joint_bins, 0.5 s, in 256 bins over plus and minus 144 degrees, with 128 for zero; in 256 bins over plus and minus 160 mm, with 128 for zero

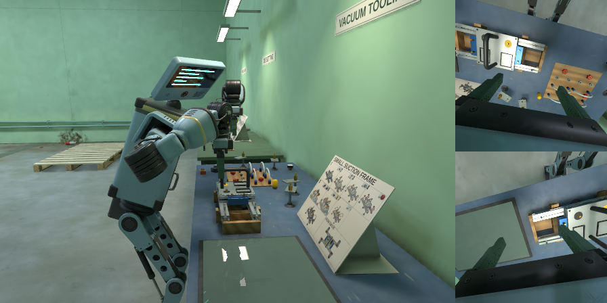R joints -13 86 62 133 108 -112 44, 282 -412 250, 0 2 -100, 0 100 2, 110. L joints 125 5 -68 95 -73 111 -84, 365 -34 338, 0 0 -100, 0 100 0, 110. Torso joints 457. Base. Camera 235 -1422 529, 7 98 -20, 100 -7 -1

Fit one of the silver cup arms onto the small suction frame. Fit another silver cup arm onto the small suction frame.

137 126 118 127 127 128 127 255 128 128 128 128 128 128 128 255 128 128 128 128
